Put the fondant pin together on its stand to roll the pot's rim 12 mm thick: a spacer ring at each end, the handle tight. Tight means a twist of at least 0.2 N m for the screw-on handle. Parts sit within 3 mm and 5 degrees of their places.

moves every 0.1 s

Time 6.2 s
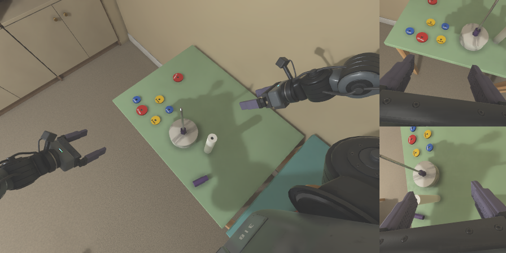C568 R551640334447580528572525565094e641542279 L410655299547565560577504436094e394601185 E458568

hold
L498501502500499500500
L493505507498495500500
L484511516495487500500e501498510
L472517525493479500500e501496517
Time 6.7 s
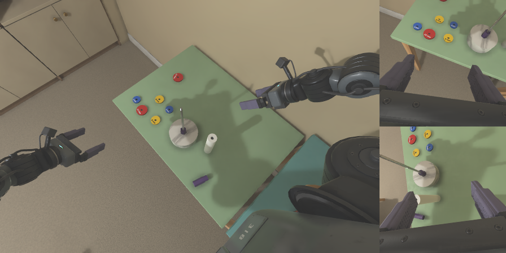C568 R551640334447580528572525565094e641542279 L405658304539568563585501447094e394601187 E458568

L460520531493472500500e502495522
L449521534493466500500e504494526
L440518534495460501500e505492530
L433510531498458502500e507492529
L431500526502458503500e507490529
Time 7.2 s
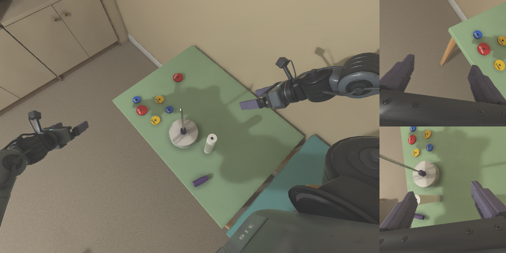C568 R551640334447580528572525565094e641542279 L377667320498574568600498505094e397598202 E458568

L433492520506460505500e507489527
L440484514508466505500e507490523
L452481509509473505500e506492518
L467484506507481504500e505493512
L483490503505490503500
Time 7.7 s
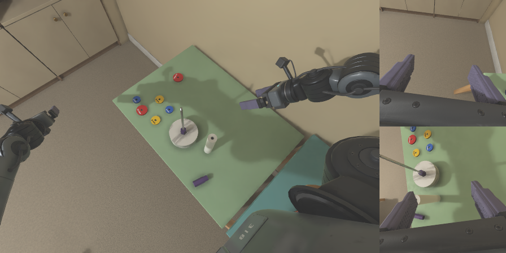C568 R551640334447580528572525565094e641542279 L348659327453563563580500560094e400592214 E458568

L494496501
L498500499500499500500
hold
hold
B500500499
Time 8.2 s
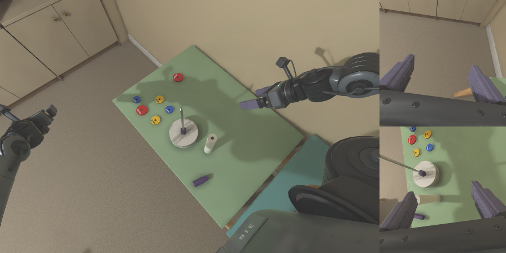C568 R551640334447580528572525565094e641542279 L347659328452562562579500561094e401592214 E458568

B500499492
B500497481
B500495468
B500494457
L501500500 B500493447
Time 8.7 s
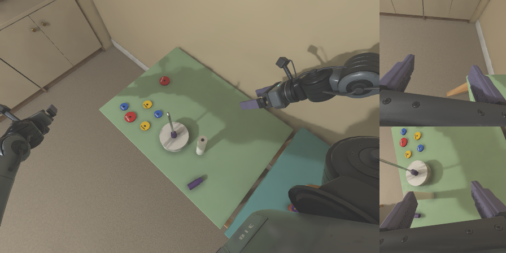C568 R551640334447580528572525565094e639542281 L347659328452562562579500561094e400592212 E458568

B501491439
B502490433
B502490428
B501489425
B501489424
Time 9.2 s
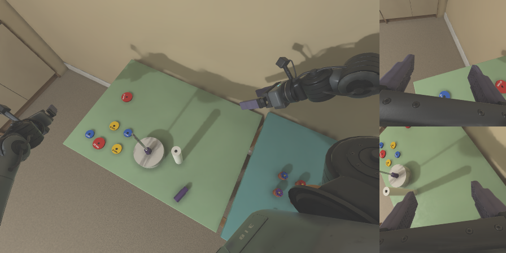C568 R551640334446580528572525565094e638542282 L347659327452562562579500561094e400592210 E458568

B501489426
B501490430
B501491435
B501492442
B501493451
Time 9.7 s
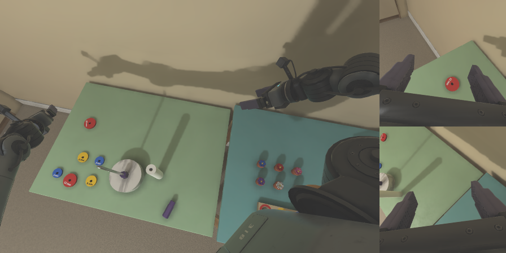C568 R551640334446580528572525565094e639542281 L347659327452562562579500561094e400592212 E458568

B501494461
B501496473
B501498485
hold
hold
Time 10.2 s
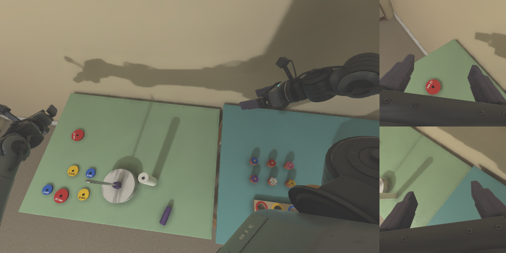C568 R551640334446580528572525565094e641542279 L347659327452562562579500561094e401592214 E458568

hold
hold
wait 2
E505500
E523500
E553501
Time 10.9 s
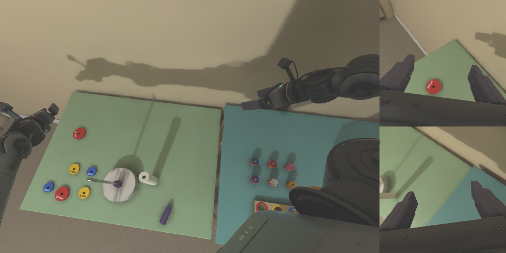C568 R554640333447580529573525563094e642542275 L350659332454562564581500559094e400592217 E459568

E586501
E615501
E634501
E640501
E633501
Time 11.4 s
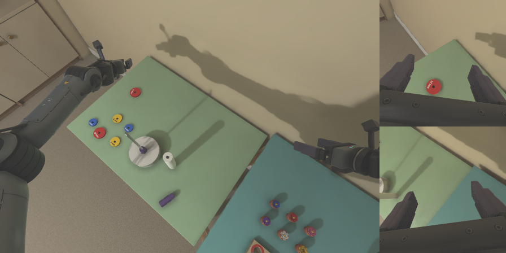C568 R597640284473580554596525510094e637542187 L428659398498562579600500503094e405592276 E494568

E614501
E585501
E550501
hold
hold
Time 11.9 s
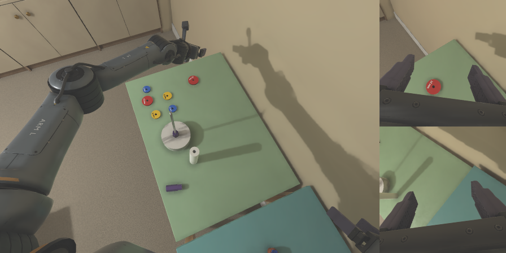C568 R607640237499580560591525468094e602542132 L503659412532562572592500460094e430592311 E519569

hold
hold
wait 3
R500503500e500503500 L500503500e500503500
R500509500e500509500 L500509500e500509500
R500515500e500515500 L500515500e500515500
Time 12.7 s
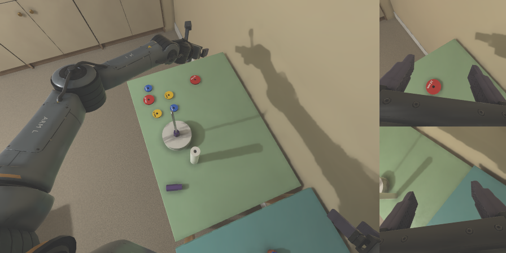C568 R607640236499580560591525468094e601542131 L505659412532562572591500459094e430592312 E519569

R500519500e500519500 L500520500e500519500
R500523500e501522501 L500524500e501522500
R500526500e502524501 L500526500e501524499
R500525500e502523501 L500524500e501524499
R500522500e501521500 L500521500e500521500
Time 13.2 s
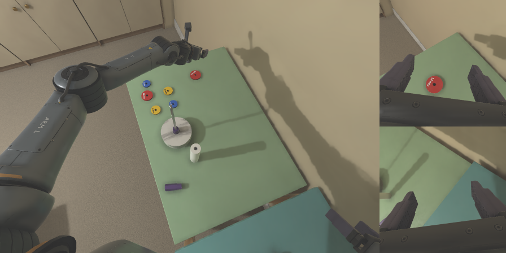C569 R607641236499580560591525468094e602543132 L505660412532562572591500459094e431593312 E519569

R500520500e500520500 L500520500e500520500
R500519500e499519500 L500519500e500520500
R500519500e499519500 L500520500e500520500
R500520500e499521499 L500520500e500520500
R500520500e500521499 L500520500e500520500
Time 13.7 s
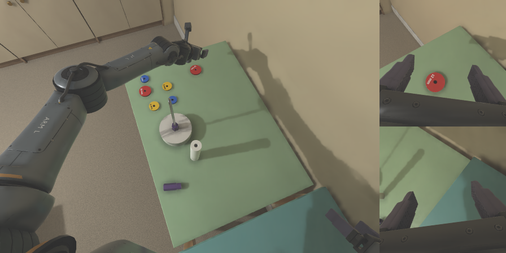C568 R607641236499580560591525468094e602543132 L505660412532562572591500459094e431593312 E519569

R500520500e500519500 L500520500e500520500
R500521500e500520500 L500521500e500521500
R500520500e499521499 L501520499e499521500
R500520500e499521499 L500520499e500521500
R500520500e500520500 L500520500e500520500
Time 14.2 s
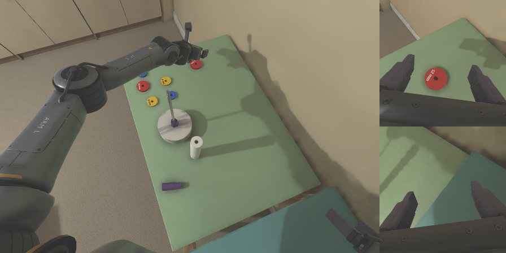C569 R607641236499580560591525468094e602543132 L505660412532562572591500459094e431593312 E519569

R500520500e500519500 L500520501e500520500
R500517500e498519499 L500517500e499519501
R500512500e496516498 L500512500e497515501
R500507500e498509498 L499506500e498508501
hold
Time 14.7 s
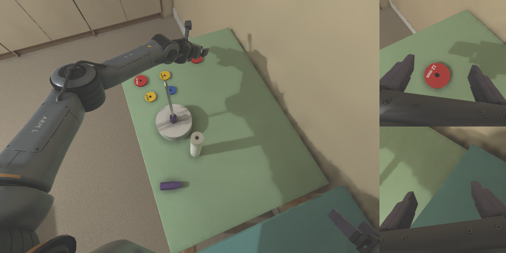C569 R607639236499580560591525467094e601542131 L505658412532562572591500459094e430592312 E519569

hold
L501502500
hold
hold
R500503500 L500502500
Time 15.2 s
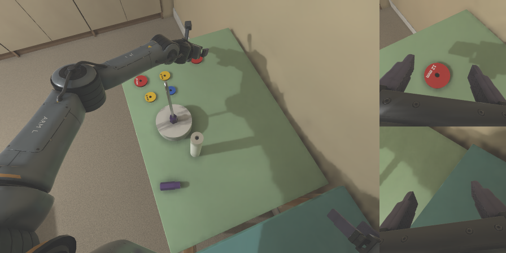C568 R607640236499580560591525468094e601542131 L505659412532562572591500459094e430592312 E519569

R500509500e500509500 L500509500e500509500
R500517500e499517500 L500518500e500518500
R500522499e499522500 L499523499e500523500
R500522499e500521500 L500521500e500522500
R501519500e499520499 L500519501e499520500
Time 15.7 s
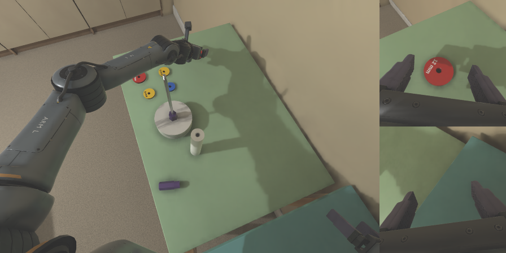C569 R607640236499580560591525468094e601542131 L505659412532562572591500459094e431593312 E519569

R501511501e499514499 L500511500e499513500
R500503500 L500503500
hold
hold
hold
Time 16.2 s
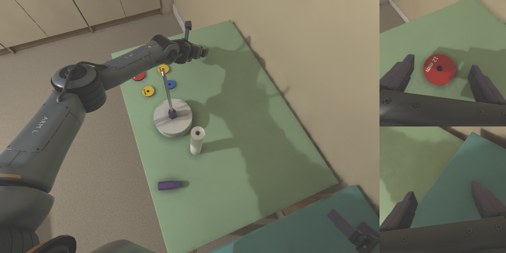C568 R607640236499580560591525468094e601542131 L505659412532562572591500459094e430592312 E519569

hold
L501504506500503500488
L503507512500506500500
L504511510
L502513505
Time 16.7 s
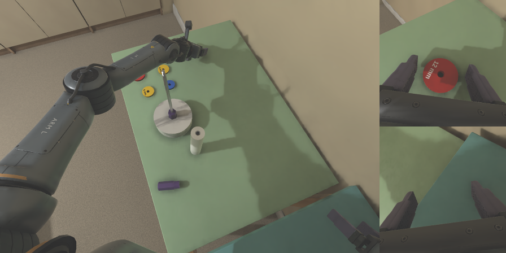C568 R607640236499580560591525468094e601542131 L506662416536562570589500454082e436594311 E519569

L500510500
hold
hold
hold
hold
L500500500500501500500
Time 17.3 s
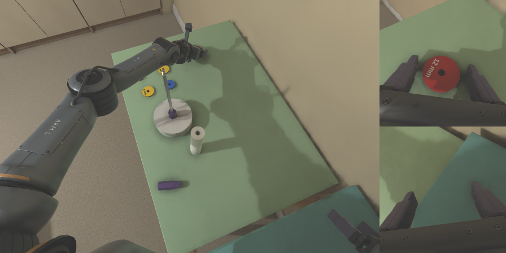C568 R607640236499580560591525468094e601542131 L506664416536562570589500454082e438595311 E519569

hold
L500500501
hold
hold
L500500500500500500460
L500500500500500500460
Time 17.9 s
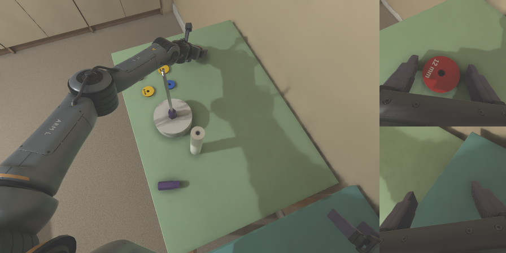C568 R607640236499580560591525468094e601542131 L506664416537562570589500454082e438595311 E519569

L500500500500500500460
hold
L500500500500500500460
L499500500500499500490
L499498500500500500490
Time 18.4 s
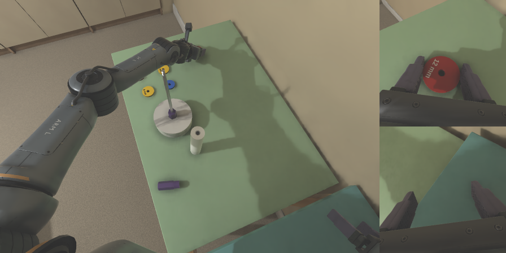C568 R607640236499580560591525468094e601542131 L506664416536562570589500454063e438595311 E519569

L499486498500500500490
L498471496500501500500
L495461491500505500500
L491457486500508500500
L489456481500510500500
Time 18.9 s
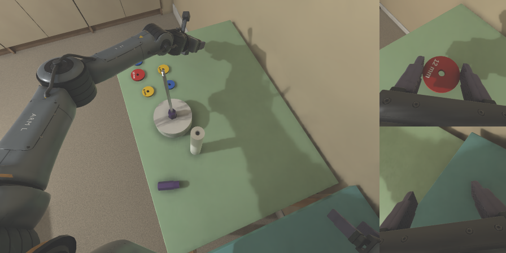C568 R607640236499580560591525468094e601542131 L504648412540561568586500449063e423587313 E519569

L488455477499511500500
L487456475499511500500
L487457473499511500500
L487458471500512500500
L486459469500513500500
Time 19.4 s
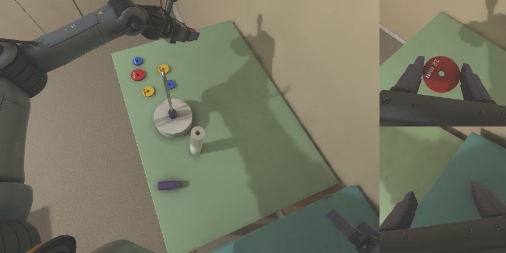C568 R607640236499580560591525468094e601542131 L497624398553562558573500432063e401575310 E519569

L485461467499513500500
L484463466499512500500
L484465464499512499500
Re500500501 L484467461500513499500e470485482
L483469459500513500500
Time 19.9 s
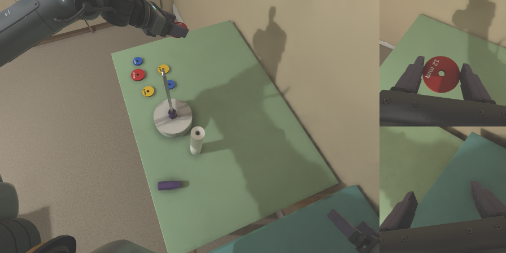C568 R607640236499580560591525468094e601542131 L488604379566561544556500417063e383566302 E519569

L482471458499513500500
L482474456499513500500
L482477455499513500500
L482480454499514500500
L482482453500514500500
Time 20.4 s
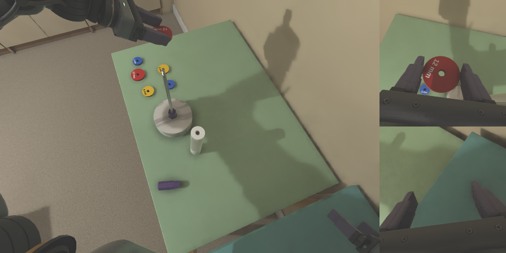C568 R607640236499580560591525468094e601542131 L478590354574562527535500406063e369563290 E519569

L482484451500514500500
L481487450499514500500
L482490452499512500500
L484492456499510500500
L487494465499508500500
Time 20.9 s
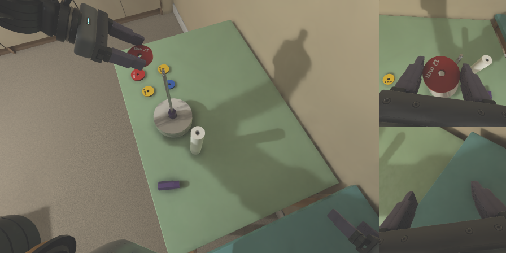C569 R607640236499580560591525468094e601542131 L468583328578562511513500401063e357564276 E519569

L491496475500506500500
L495498487
hold
hold
hold
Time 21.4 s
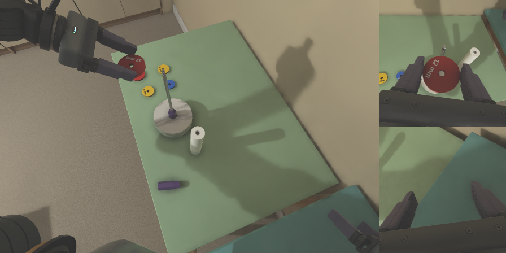C568 R607640236499580560591525468094e601542131 L465582322579562506508500400063e355564271 E519569

L514500501
L528499502
L534499503e517494525
L533500502e518493523
L525504501e514496517
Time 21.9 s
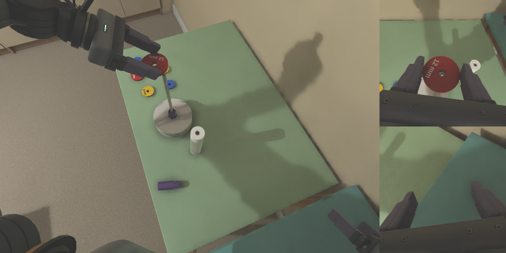C568 R607640236499580560591525468094e601542131 L479582323578562506508500400063e362562281 E519569

L516509501499500500500e509499511
L507510501
L502510500
L500511500
L499512500
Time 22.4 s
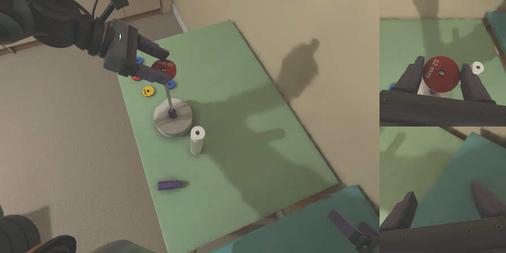C569 R607640236499580560591525468094e601542131 L483588323578562506508499400063e364562284 E519569

L499514500
L500518500
L500526500
L500533499
L500538499
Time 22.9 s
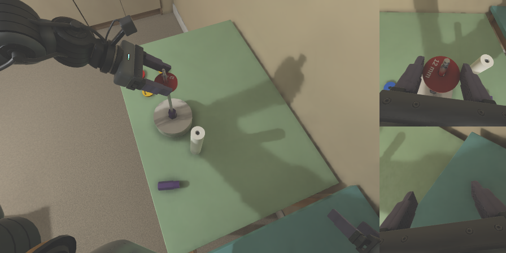C568 R607640236499580560591525468094e601542131 L483602323578562506508499400063e362566283 E519569

L500540500
L500540500
L500540500
L500540500
L500541500
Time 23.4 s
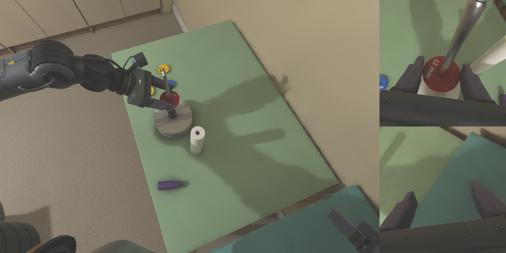C568 R607640236499580560591525468094e601542131 L483624323578562505508499400063e362572283 E519569

L500539500e502507502
L499537500
L499529500
L500522500
L500515500
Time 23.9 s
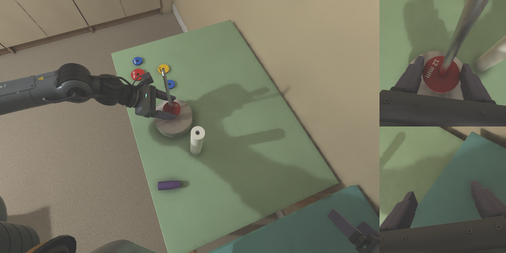C569 R607640236499580560591525468094e601542131 L483641323578562506508499400063e364577284 E519569

L500511500
L500506500
hold
hold
L500500499500500500516
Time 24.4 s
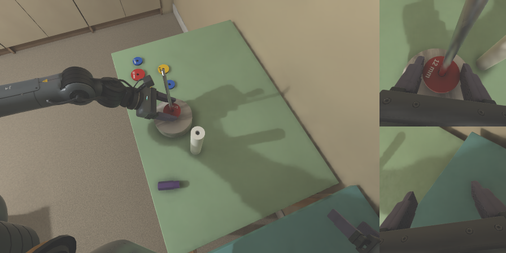C568 R607640236499580560591525468094e601542131 L483643323578562506508499400063e364578285 E519569

hold
L500500500
hold
hold
hold
